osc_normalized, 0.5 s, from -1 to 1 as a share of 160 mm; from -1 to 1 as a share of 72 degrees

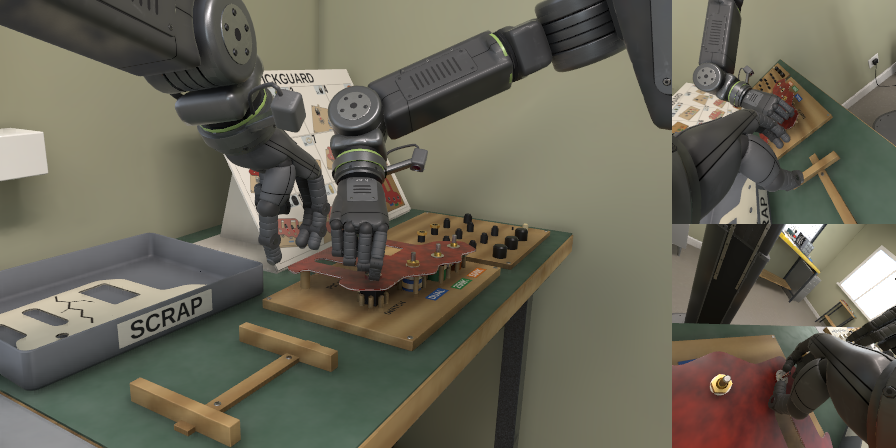R 433 42 28, -6 4 -100, -81 58 8, 6, tips 15 26 90, 16 52 90, 6 36 60, -8 34 53, -18 33 48. L 384 179 108, 0 0 -100, -38 92 0, 40, tips 13 -13 104, 20 -66 105, 6 -65 105, -8 -34 56, -18 -33 50. Base. Camera -69 461 273, 78 -57 -26, -59 -81 1

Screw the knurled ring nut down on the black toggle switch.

[0.027, -0.034, -0.005, -0.008, 0.003, -0.694, 1.00, -0.004, 0.001, 0.006, -0.005, 0.002, 0.004, 0.000, 0.001, -0.019, 0.000, 0.001, -0.008, 0.001, 0.000, -0.008, -0.004, -0.003, 0.002, 0.000, 0.000, 0.000, 0.02, 0.000, 0.000, 0.000, 0.000, 0.000, 0.000, 0.000, 0.000, 0.000, 0.000, 0.000, 0.000, 0.000, 0.000, 0.000, 0.000, 0.000, 0.000]
